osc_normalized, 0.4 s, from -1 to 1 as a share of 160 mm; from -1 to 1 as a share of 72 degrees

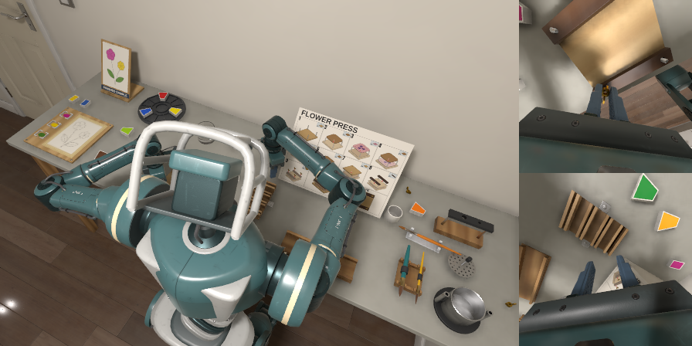R 470 23 140, 1 -1 -100, 71 70 0, 40. L 273 368 84, -2 0 -100, -71 -71 1, 14. Base. Camera -231 -213 1046, 58 23 -78, 42 -91 4

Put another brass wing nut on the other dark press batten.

[0.000, 0.000, 0.000, 0.000, 0.000, 0.000, 0.28, -0.033, 0.076, 0.003, -0.001, -0.010, 0.000, 0.99, 0.000, 0.000, 0.000]
